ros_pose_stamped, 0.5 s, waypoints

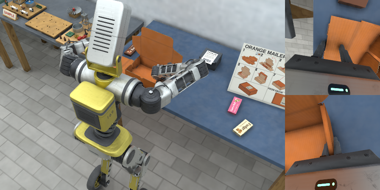R 478 -89 27, 53 -3 -85, -6 -100 0, 9. L 495 295 16, 0 -9 -100, -7 -99 9, 46. Base. Camera -628 -593 1285, 56 34 -75, 51 -86 -1
right_pose: {position: {x: 0.4781, y: -0.0894, z: 0.0267}, orientation: {x: 0.961, y: -0.030, z: 0.273, w: 0.007}}
right_gripper: {position: 0.0089}
left_pose: {position: {x: 0.4949, y: 0.2946, z: 0.0162}, orientation: {x: 0.998, y: -0.033, z: -0.001, w: 0.045}}
left_gripper: {position: 0.0463}
base: {forward: 0.0000, left: 0.0000, turn_left: 0.000}

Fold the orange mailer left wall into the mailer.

right_pose: {position: {x: 0.4784, y: -0.0918, z: 0.0227}, orientation: {x: 0.962, y: -0.032, z: 0.272, w: 0.006}}
right_gripper: {position: 0.0043}
left_pose: {position: {x: 0.4955, y: 0.2857, z: 0.0162}, orientation: {x: 0.998, y: -0.033, z: 0.000, w: 0.045}}
base: {forward: 0.0003, left: 0.0001, turn_left: 0.000}
